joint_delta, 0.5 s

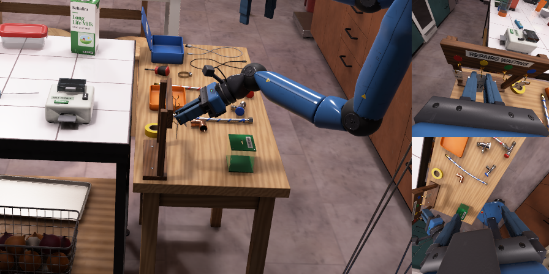R joints -28 57 59 0 -115 28, 634 79 370, 0 0 -100, 0 -100 0, 94. L joints 6 4 90 -43 -57 -124, 577 399 161, 53 63 -57, 77 -64 0, 20. Torso joints 845. Camera -624 1526 1006, 61 -63 -48, -68 -73 9

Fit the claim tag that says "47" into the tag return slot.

L544558527696331344494
